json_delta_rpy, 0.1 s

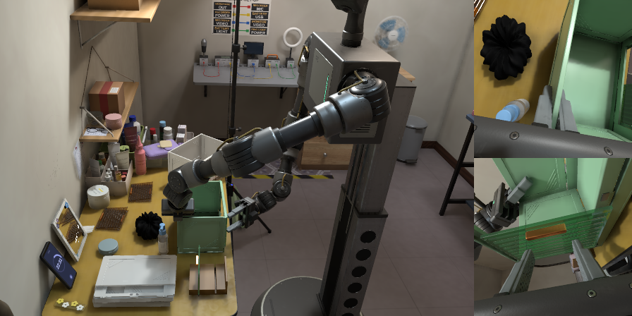R 415 54 90, 76 65 1, 1 1 -100, 56. L 607 68 128, 2 -50 -86, -100 -1 -2, 5. Base. Camera 563 1319 1091, -11 -86 -49, -99 10 5

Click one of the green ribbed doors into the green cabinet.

{"right": {"position": {"x": 1.1, "y": 0.0, "z": -0.1}, "grip": 0.51}, "left": {"position": {"x": -1.1, "y": 0.3, "z": -0.4}, "grip": 0.00}}
